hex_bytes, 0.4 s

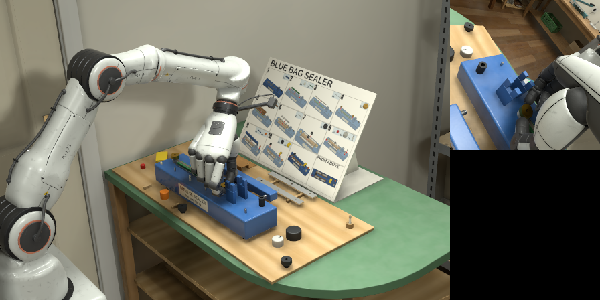R -49 885 1566, 0 100 -1, -38 -1 -92, 14, tips 24 41 155, 24 92 156, 9 62 105, -14 57 94, -31 56 84. Base. Camera 960, -2 44 90, 100 5 0

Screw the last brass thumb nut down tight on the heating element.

800800800800800800F3B80783B8038017C3801800800800800800800800800800800800800
